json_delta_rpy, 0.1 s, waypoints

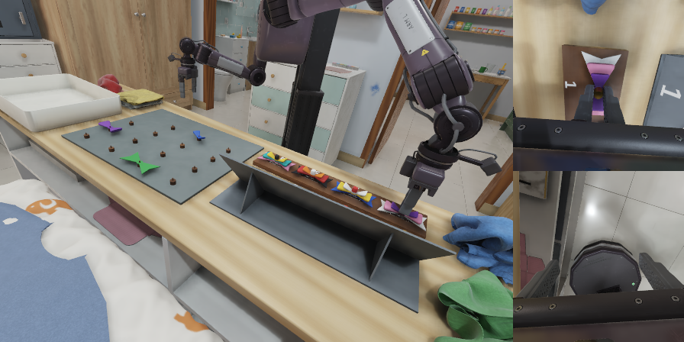R 441 -110 805, 0 0 -100, -26 -96 0, 110. L -215 711 831, 0 0 -100, 59 81 0, 13. Base. Camera 184 1130 1157, -9 -84 -53, -99 3 12

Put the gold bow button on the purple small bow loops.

{"right": {"position": {"x": -0.5, "y": 0.2, "z": 0.8}, "rotation": {"roll": 0.0, "pitch": 0.0, "yaw": 0.6}}, "left": {"position": {"x": -0.8, "y": 1.1, "z": 2.9}, "rotation": {"roll": 0.1, "pitch": 0.4, "yaw": 0.1}, "grip": 0.07}, "base": {"forward": -0.1, "left": 0.1, "turn_left": 0.0}}
